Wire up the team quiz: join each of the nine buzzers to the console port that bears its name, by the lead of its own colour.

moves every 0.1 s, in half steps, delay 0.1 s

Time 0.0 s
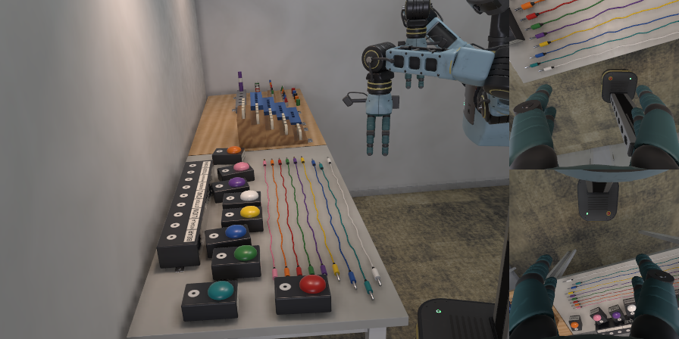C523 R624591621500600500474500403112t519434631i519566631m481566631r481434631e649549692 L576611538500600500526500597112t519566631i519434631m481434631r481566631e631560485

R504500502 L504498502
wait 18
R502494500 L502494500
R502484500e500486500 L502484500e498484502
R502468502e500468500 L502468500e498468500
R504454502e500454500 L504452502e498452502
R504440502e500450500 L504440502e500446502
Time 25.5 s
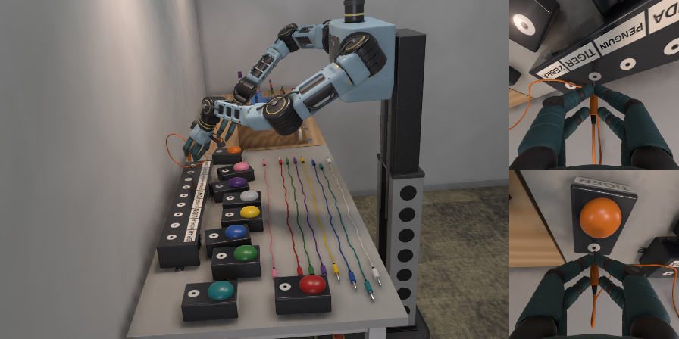C523 R457653707448585497502498400000t519494630i519507631m481514631r481487631e536566750 L436647637453585526452500412000t519506630i519493631m481486631r481512631e517597569

hold
Ri500497498
L502498498
R502500498500500502500
R502504498502500506500 L502502498
R502508498503500508500 L502508496502500502500
R502512498503500510500 L502512496
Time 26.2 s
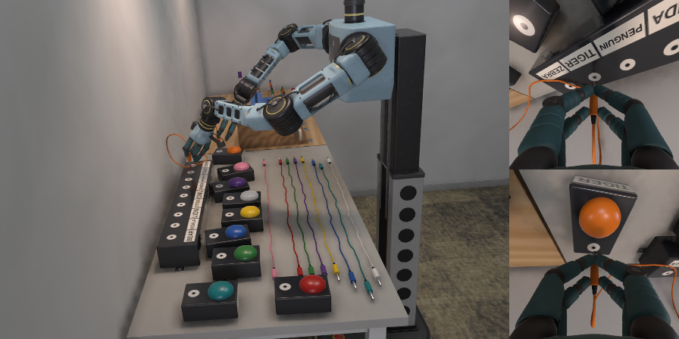C523 R457654707447585497502498400000t519494630i519507630m481514631r481487631e536566750 L436647637453584526452500412000t519506630i519493631m481486631r481512631e517597569

R502512496503500510500 L502512494504500502500
R502512496501500508500 L502510496
R504512498 L502510496
R502512498 L502512498
R502512498 L502512498
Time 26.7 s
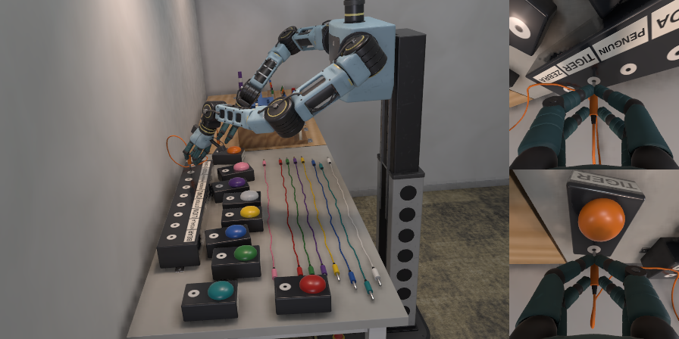C523 R456657707442581499502500400000t519494630i519507630m481514631r481487631e536569749 L435650636452584527452501412000t519506630i519493631m481486631r481512631e518598568

R502512498 L502512498
R502510498 L502510498
Rt500499499i500499499m500496498r500504498 L502508498t500501500i500501499m500503499r500496499
Rt500494500i500505500m500500499r500499499 L504502498t500506500i500495500m500500499r500501499
Rt500489501i500510501m500503500r500496500 Lt500510501i500490501m500497500r500504500
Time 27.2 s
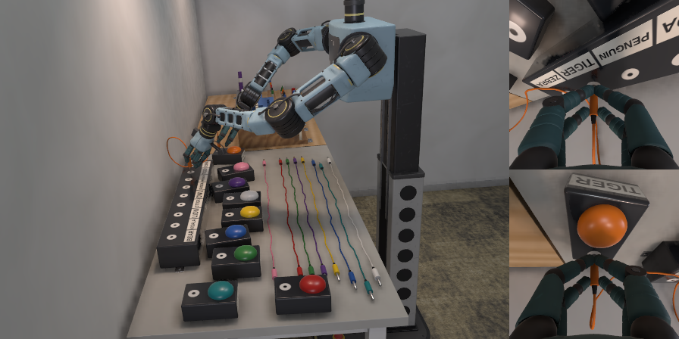C523 R456659707442581499502500400000t519493630i519507630m481514631r481487631e535570749 L435653636452584527452501412000t519507630i519493630m481486631r481513631e518599569

Rm500504500r500495500 Lt500509501i500490501m500497500r500505500
Lm500497500
Rr500498500
Lm500499500
Ri500501500
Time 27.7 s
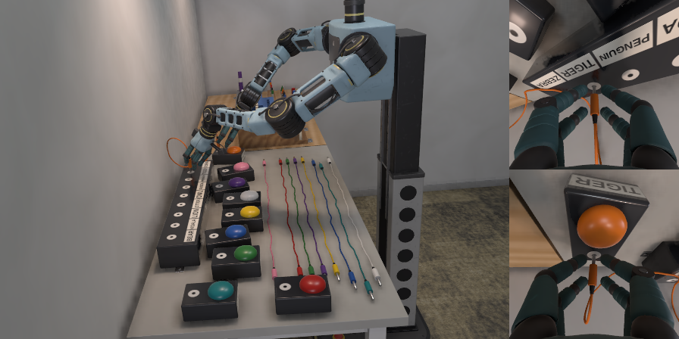C523 R456659707442581499502500400018t519483631i519517631m481517631r481482631e535570749 L435653636452583527452501412018t519517631i519483631m481483631r481517631e518599569

R502496498 L500496498
R500492498 L500492498
R498488498 L498488500
R496486498 L498486500
R496486498 L498486500
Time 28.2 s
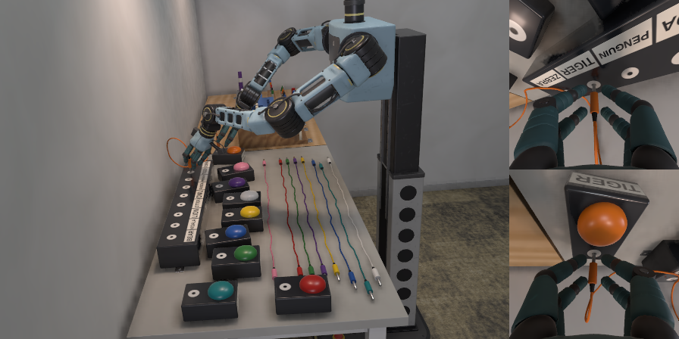C523 R456658707442581499502500400019t519483631i519518631m481518631r481482631e535569749 L435652636452583527452501412019t519517631i519483631m481482631r481518631e518599569

R496486498 L498488500
R498488498 L498490500
R500492498 L500492498
hold
hold
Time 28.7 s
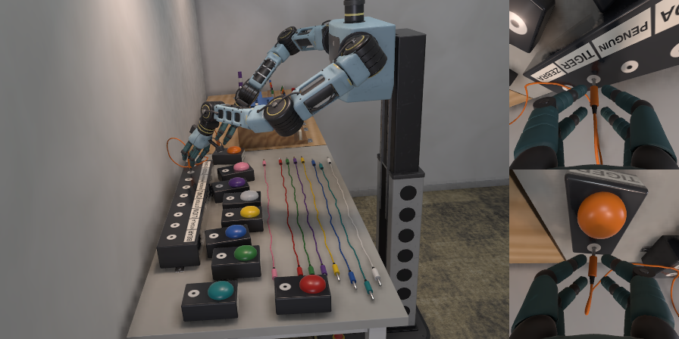C523 R455656707442581499502500400019t519483631i519518631m481518631r481482631e535568749 L434650637452584527452501412019t519517631i519483631m481482631r481518631e517598570

hold
R502498500 L508498495
R502496504t500503500i500496500m500496500r500504500 L513498489t500497500i500503500m500504500r500496500
Rt500504499i500495499m500495499r500505499 Lt500496499i500506498m500504499r500495499
R502498500t500503500i500497500m500497500r500503500 Lt500497500i500503500m500503500r500497500
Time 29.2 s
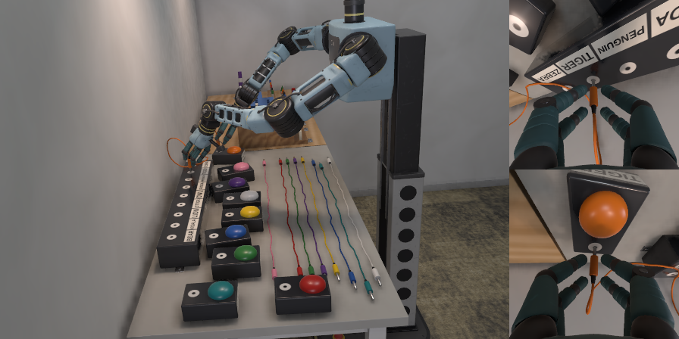C523 R455656707442581499502500400016t519484631i519516631m481516631r481484631e536568749 L435650636452583527452501412016t519516631i519484631m481484631r481516631e517598568

Rt500503499i500496499m500496499r500504499 L504500498t500497499i500505499m500503499r500496499
Rt500504500i500496500m500497500r500504500 Lt500496500i500503500m500503500r500496500
Rt500504500i500496500m500496500r500504500 Lt500495500i500504500m500503500r500496500
Rt500504501i500496501m500497501r500504501 Li500503501m500503501r500496501
R502498498t500504500i500496500m500496500r500504500 Lt500495500i500504501m500503501r500496501
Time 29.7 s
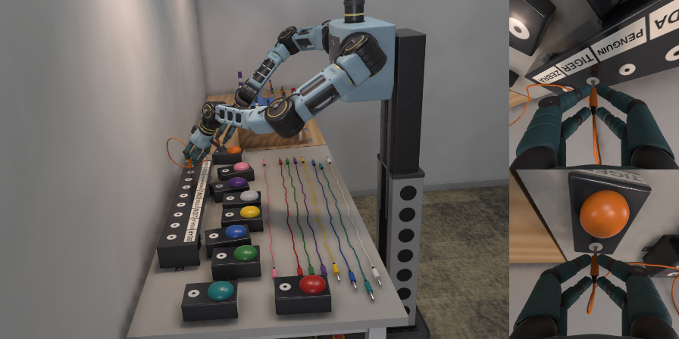C523 R455656707442581499502500400004t519490631i519510631m481511631r481489631e536568749 L435650636452583527452501412004t519510631i519490631m481488630r481511631e518598568

Rt500505500i500496500m500501500r500499500 Lt500495500i500504500m500504500r500495500
Rt500501499i500499499m500498499r500502499 Lt500497500m500501500r500498499
R502500498t500503498i500495497m500493497r500507497 Lt500498499i500505498m500506498r500494497
R504502496t500505497i500491496m500489496r500511496 L502502498t500496497i500509495m500510495r500489495
R504504496 L500504500t500496498i500507497m500508497r500492497
R506510494r500510496e490502493 L500510502t500494498i500509496m500511496r500489496
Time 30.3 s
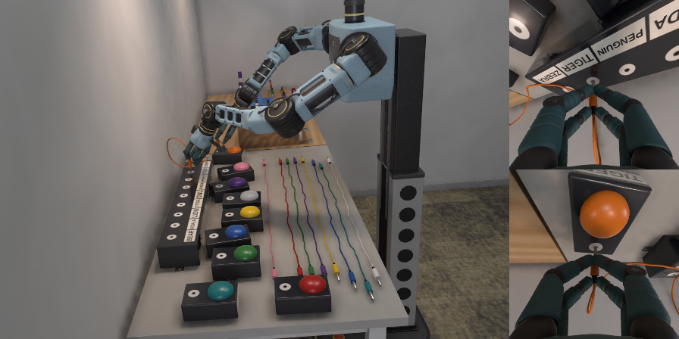C523 R455656707442581499502500400000t519494630i519506630m481510631r481491631e536568749 L435650635452583527452501412000t519506631i519493631m481490631r481508631e518598568

R506516494e490504493 L498516502t500494498i500510496r500488495
R506522496e489508491 L498522502
R504524498 L498526500
R502524498 L500526498m500511495
R502528500 L502530498
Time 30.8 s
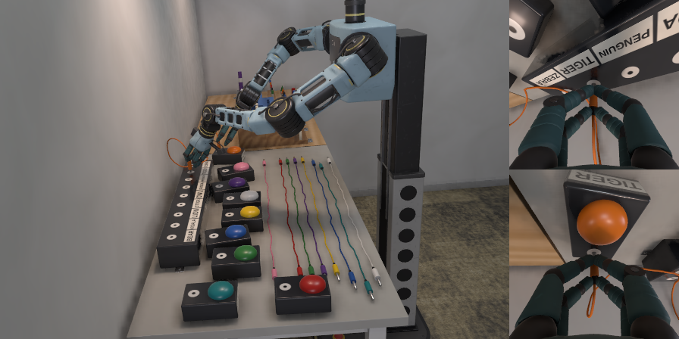C523 R456659707441581499502500400000t519494630i519506630m481509631r481491631e534569748 L435653636452583528452501412000t519505631i519494631m481490631r481508631e518599570

R500530500 L500532498
R500530500 L498530498
R500522500 L500522498
hold
hold
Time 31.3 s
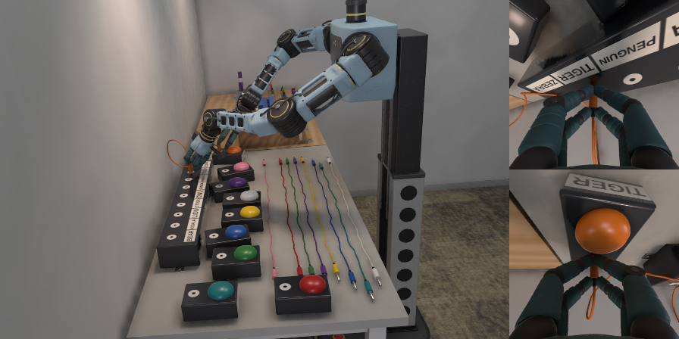C523 R456662706440580499502500400000t519494630i519506630m481509631r481491631e533571747 L435656636451582528452501412000t519505631i519494631m481490631r481508631e518600571

hold
R502506500t500503499i500494497m500492497r500509497 L502508496t500496498i500508496m500510497r500490496
R506494498t500498500i500500499m500498499r500503499 L504496496t500501499i500502498m500505498r500496498
R518476499t500489501i500511501m500507500r500493500 L515476491t500511500i500490500m500494500r500508500
R534454500502498496500t500487501i500514501m500509500r500490500 L529454482t500514500i500487500m500492500r500511500
R554428500506494494500t500491500i500511501m500509500 L548426469498498498500t500511501i500488501m500491500r500511500
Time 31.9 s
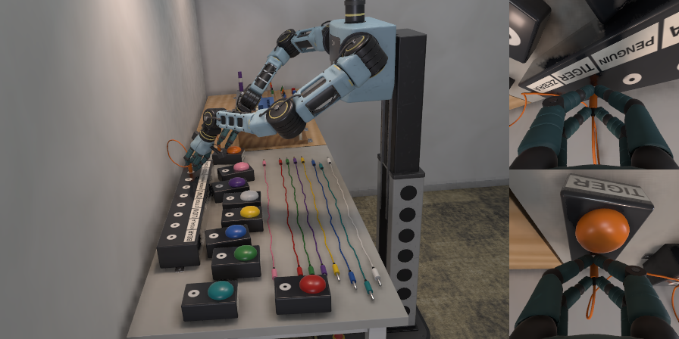C523 R456661707442581499502500400002t519490630i519508630m481511631r481489631e535571748 L435655636452583527452501412000t519509630i519492630m481488631r481509631e518600569

R566414499513490489500t500496500m500505500 L559414462498496496500t500505500i500494500m500495500r500506500
R562418498519484483500r500498500 L557418458499492492500t500501500i500498500
R552430500524478478500 L549430459497490488500
R542444499526476474500 L543442457497490488500
R538450499526476474500 L539448457497490488500
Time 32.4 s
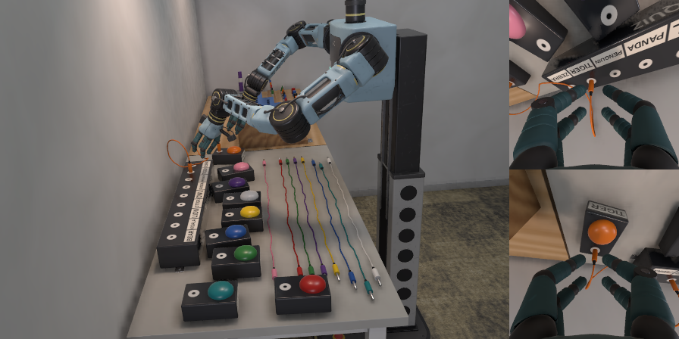C523 R469645707449586503512510401021t519481631i519519631m481519631r481481631e545564755 L447638628454585524456502410022t519519631i519481631m481481631r481519631e520598556

R536454497528476474500 L541456453497490486500
R536456495528474474500 L542458449497490486500
R535462492528474472500 L542464447497490486500
R531468492528476472500 L540468443497490488500t500506500i500493500m500494500r500507500
R527472492528476474500 L538474441497488488500t500507500i500492500m500493500r500508500
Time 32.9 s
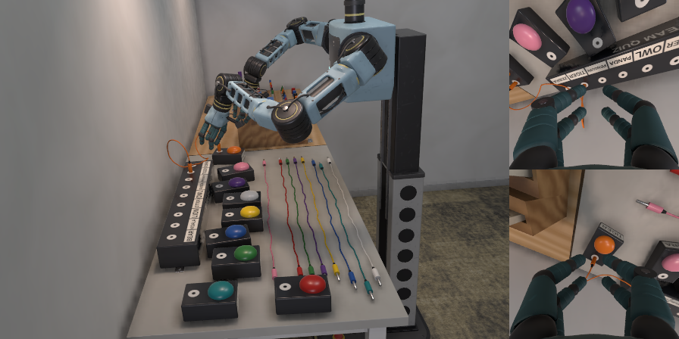C523 R477635707466593513534525409022t519481631i519519631m481519631r481481631e544559754 L455628618461590519463504407022t519519631i519481631m481481631r481519631e522595547

R525476492528476474500 L539476437495488488500
R525480490528476474500 L541480433495490486500r500503500
R525482488528476474500 L541482427497490486500
R523486488528476474500 L542488421497490488500
R523490486528476474500 L540490417497488488500
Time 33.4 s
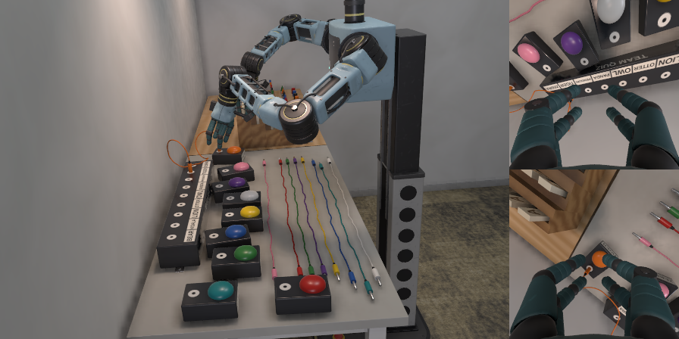C523 R483630705482594528557534425022t519481631i519519631m481519631r481481631e536555749 L464624603468594514471504404036t519526631i519474631m481474631r481526631e526593537

R521496483528476474500 L542496413495488488500
R521500481528476474500 L543498409497490486500
R519504481526476474500 L543502403497490486500
R519508481526476474500 L543506399497490486500
R520514479526476474500 L546510393495490488500
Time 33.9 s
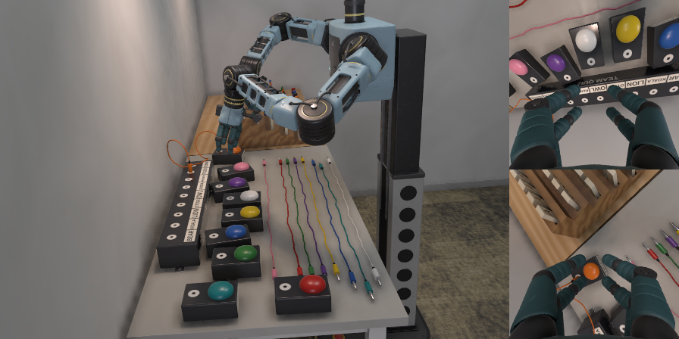C523 R488629702494589546576534445022t519481631i519519631m481519631r481481631e525553740 L473623583476597509480505402037t519526631i519473631m481474631r481526631e537590525

R518518477528476476500 L546512389495488488500
R518520477528476476500 L546516387497488488500
R518524477526476476500 L544520385497490488500
R516528477524476476500 L544524385497490488500
R516534475524476478500 L544528385495490488500
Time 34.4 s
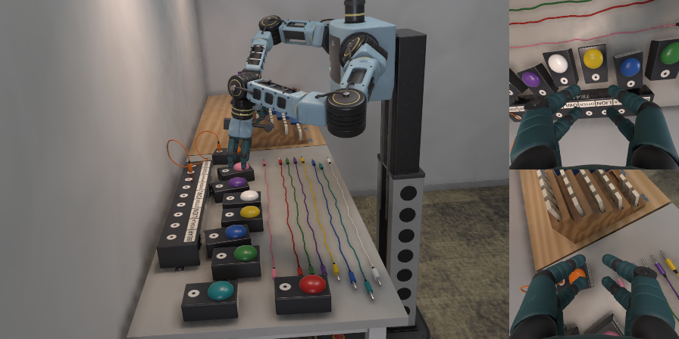C523 R492633697500577563591526468022t519481631i519519631m481519631r481481631e514555727 L483626558485599505489504401037t519526631i519473631m481474631r481526631e554581512

R516538477524478478500 L542532387495490488500
R514542477521480479500 L542534387497492490500
R514544477521480479500 L542538387497492490500
R514548477519480481500 L542540389497492492500
R512552477517482483500 L540546391497492492500
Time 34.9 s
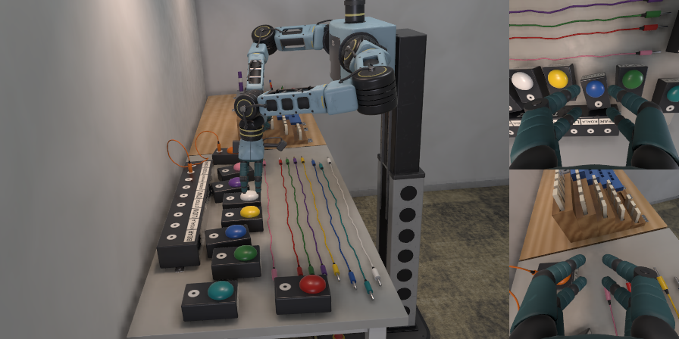C523 R495641692501564577598513488022t519481631i519519631m481519631r481481631e507563711 L492634531494600503496502400037t519526631i519473631m481474631r481526631e567567506

R512558479515484485500 L538550392497492492500
R511562481513486487500e498550440 L537556396497494492500
R511566483511490489500e502550442 L537560400
R511566485506494494500 L532562412498498498500
R511562487 L529558426
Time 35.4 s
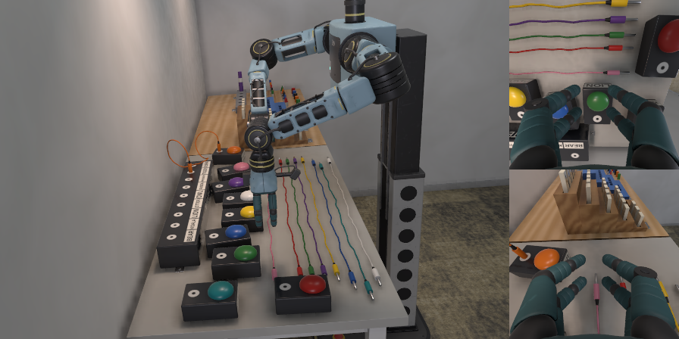C523 R497654687499554584600501501022t519481631i519519631m481519631r481481631e506574697 L500646506500600501502501400037t519526631i519473631m481474631r481526631e571562505

R509548491 L522546447
R506532496 L514530469
R502516500 L509516487
L504504496
hold
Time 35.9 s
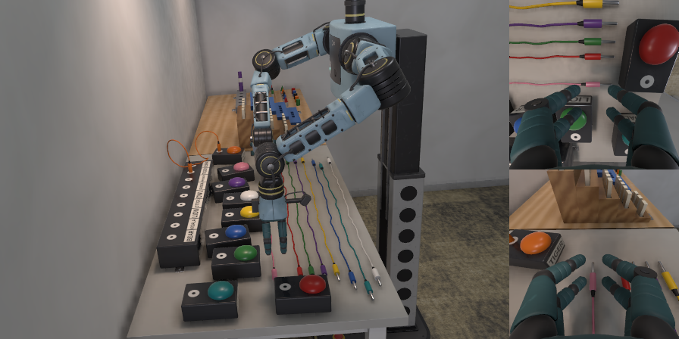C523 R498665684499552585600500502022t519481631i519519631m481519631r481481631e507582692 L504656494500600501502501400037t519526631i519473631m481474631r481526631e571564505

hold
R502500502
hold
L502498504
R502502506 L499498508
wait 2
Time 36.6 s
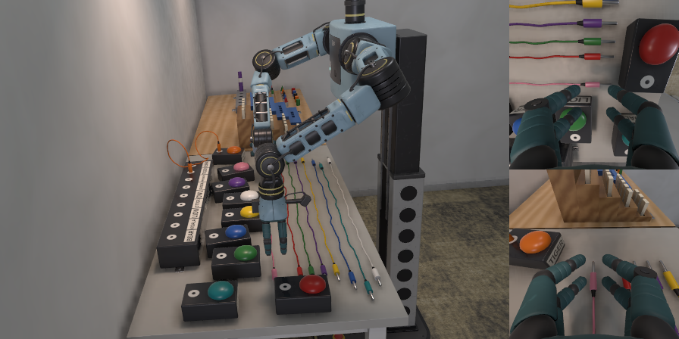C523 R498665685498553585600500502022t519481631i519519631m481519631r481481631e507582692 L504657495500600501502501400037t519526631i519473631m481474631r481526631e571565505

hold
L502502502t500499500i500501500m500501500r500499500
L500522504t500495500i500505500m500505500r500495500
L498546504
L496562506t500495500i500504500m500504500r500495500
L496564506498498500500t500499500i500501500m500501500r500499500
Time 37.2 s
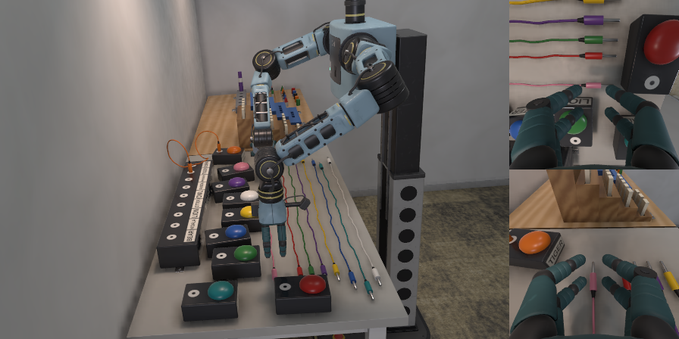C523 R498665685498553585600500502022t519481631i519519631m481519631r481481631e507582692 L504660495500600501502501400030t519522631i519477631m481477631r481523631e570568506

L498560506t500496499i500506499m500506499r500494499
L500552504t500498500i500503500m500502500r500498500
L502546502t500497499i500504499m500504499r500496499
L504540502500500498500t500501500i500499500m500499500r500501500
L514524503501500484500t500501501i500500501m500500501r500501501
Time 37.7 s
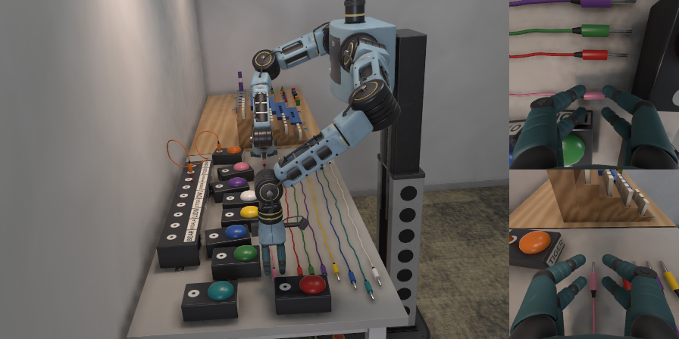C523 R498665685498553585600500502022t519481631i519519631m481519631r481481631e507582692 L503674495500600500503500400021t519518630i519481630m481481630r481518631e566578508

L524506504500500470500t500501501i500499501r500501501
L528496502501500460500
L526492504501500456500e452534525
L528494504501500462500e456526521
L526494504500502470500
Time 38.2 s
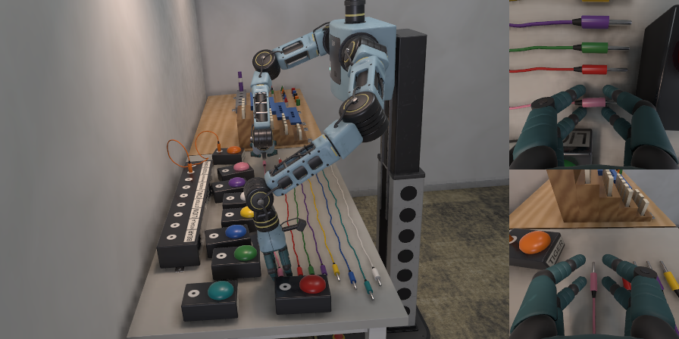C523 R498665685498553585600500502022t519481631i519519631m481519631r481481631e507582692 L507677496522598501503501400022t519519631i519481631m481481631r481519631e560585511

L518490501
L508480503499500492500m500499500
L504466502
L502454502
L502452502498508498500
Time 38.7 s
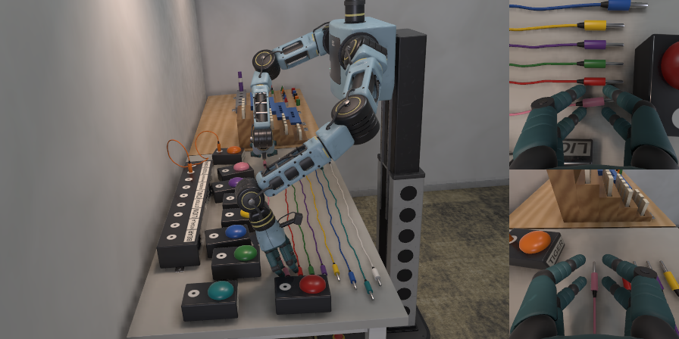C523 R498665685498553585600500502022t519481631i519519631m481519631r481481631e507582692 L511673496535594501503500400022t519519631i519481631m481481631r481519631e557586512

L502458502494518494500
L500462502493526491500
L500464502489532487500
L500466502487536487500
L500470504487538487500
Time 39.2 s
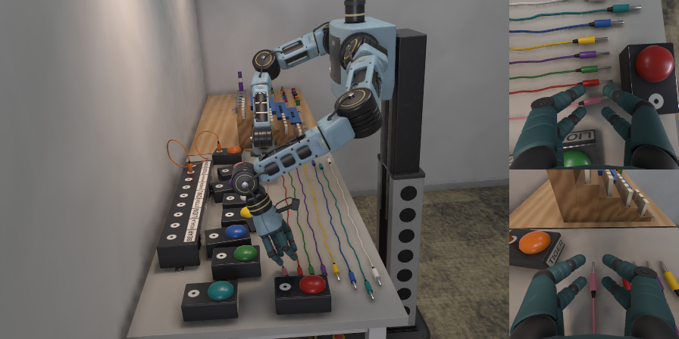C523 R498665685498553585600500502022t519481631i519519631m481519631r481481631e507582692 L510664495539592491488496401022t519519631i519481631m481481631r481519631e558582510

L502476504487538487500
L502480504487538485500
L502482504487538485500
L500484504489538485500
L500486504489538487500
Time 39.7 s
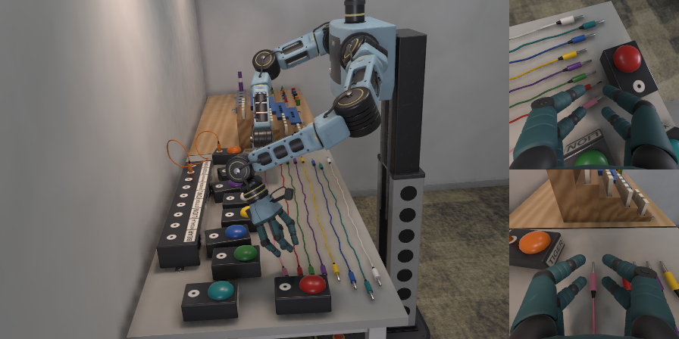C523 R498665685498553585600500502022t519481631i519519631m481519631r481481631e507582692 L510659495543585469458488410022t519519631i519481631m481481631r481519631e557581510

L500488506487538487500
L502490506487538487500
L502492506487538487500
L502494506487538487500
L502496506487538487500
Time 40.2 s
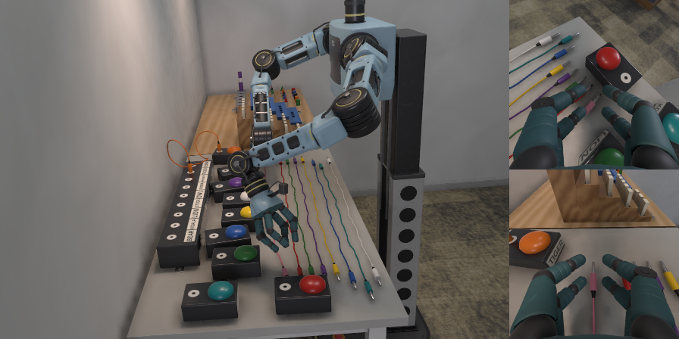C523 R498665685498553585600500502022t519481631i519519631m481519631r481481631e507582692 L510656496539577449432486428022t519519631i519481631m481481631r481519631e557582511

L502498506487538487500
L502500506487538487500
L502502506487538485500
L502504506487538485500
L501506508487538487500
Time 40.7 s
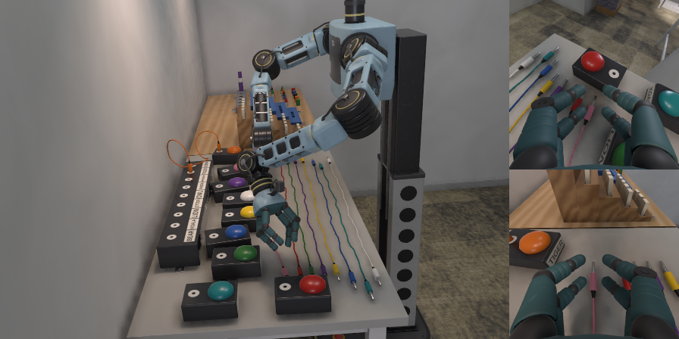C523 R498665685498553585600500502022t519481631i519519631m481519631r481481631e507582692 L509656496528567431412489454022t519519631i519481631m481481631r481519631e557583511

L501508508487540487500
L501512508489540487500
L503518508489538487500
L503524508489534489500
L502526506489530491500
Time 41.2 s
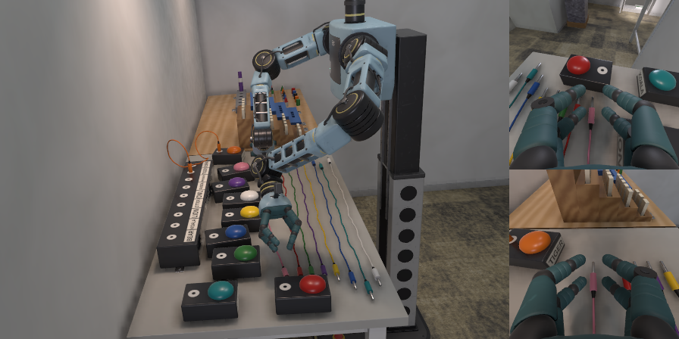C523 R498665685498553585600500502022t519481631i519519631m481519631r481481631e507582692 L509658497511557419401496484022t519519631i519481631m481481631r481519631e558584511

L502528506492520493500
L504528504
L504518502
hold
hold
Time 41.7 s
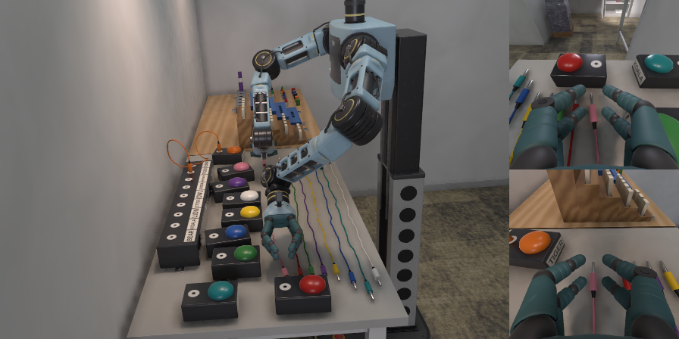C523 R498665685498553585600500502022t519481631i519519631m481519631r481481631e507582692 L509665498502553415400500498022t519519631i519481631m481481631r481519631e558587512

hold
R500526504500498500500 L502526502500486500500
R500550504 L502550502500474500500
R500552504 L502552504500478500500
R500538502 L502536504
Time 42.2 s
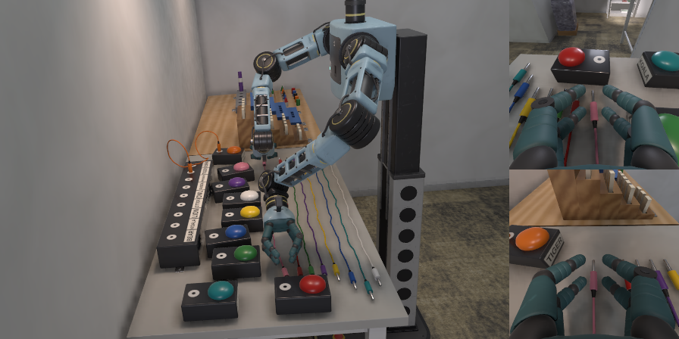C523 R498669685498553585600500503022t519481631i519519631m481519631r481481631e508585690 L509669497508553415400500490022t519519631i519481631m481481631r481519631e556591515

R502522502 L504520502
R504512502 L504510502
hold
R502502502 L502500502
hold
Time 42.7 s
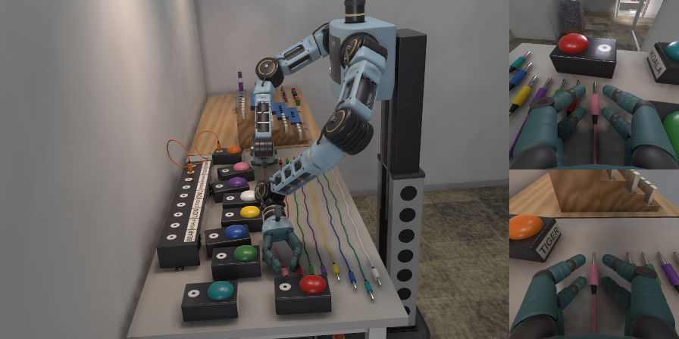C523 R498675685498553585600500503022t519481631i519519631m481519631r481481631e510589689 L509675498512553416401500486022t519519631i519481631m481481631r481519631e554595518

Rt500504500i500495500m500496500r500504500 Lt500495500i500505500m500506500r500495500
hold
Rt500505500i500495500r500505500 Lt500495500i500505500m500506500r500494500
Rt500505500i500495500m500496500r500505500 Lt500495500i500505500m500506500r500494500
Rt500505500i500495500m500496500r500505500 Lt500495500i500505500m500506500r500494500
Rt500505500i500495500m500496500r500505500 Lt500495500i500505500m500501500r500499500
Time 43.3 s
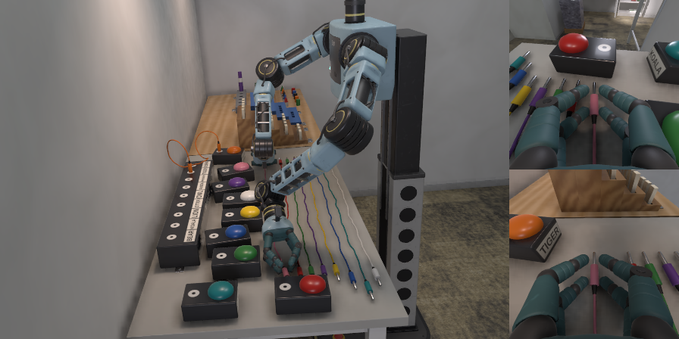C523 R497675685498553585600500503011t519486631i519513631m481515631r481484631e510589689 L509675498512553416401500486011t519513631i519486631m481486632r481514632e554595518

Rt500505500i500495500m500496500r500506500 Lt500495500i500505500m500501499r500499499
Rt500505500i500495500m500501500r500501499 Lt500495500i500505500
Rt500505500i500495500r500501499 Lt500496500i500505500
Rt500501499i500497498m500495498r500507497 Lt500498499i500504498m500507498r500492498
Rt500504497i500492495m500489496r500512495 Lt500495497i500508496m500512496r500488496
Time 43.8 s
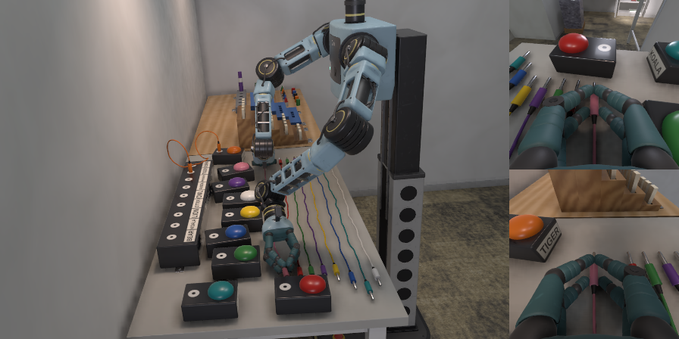C523 R497675685497553585600500503000t519493631i519507631m481514631r481485632e510589689 L509675498512553416401500486000t519506632i519492632m481487631r481514632e554595518

Rt500501499i500496498m500494499r500508498 Lt500498498i500504497m500507497r500493497
Rt500501499 Li500503498m500506498r500493498
Ri500498499m500495498 Lt500499499
Rm500495498
hold
R502486500 L502486502
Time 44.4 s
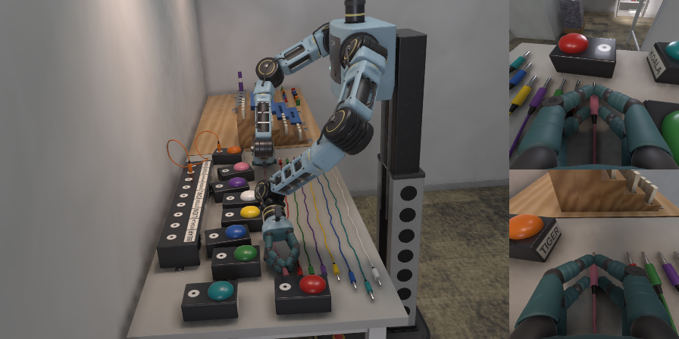C523 R497675685498553585600500503000t519493630i519506630m481513631r481487631e510589689 L509675498512553416401500486000t519506630i519493630m481488631r481513632e554595518

R502462500 L502460504
R502428500 L499426508
R502398502e476426528 L499396514
R499380508 L499378520500498500500
R497374514498502500500 L498372524502498500500
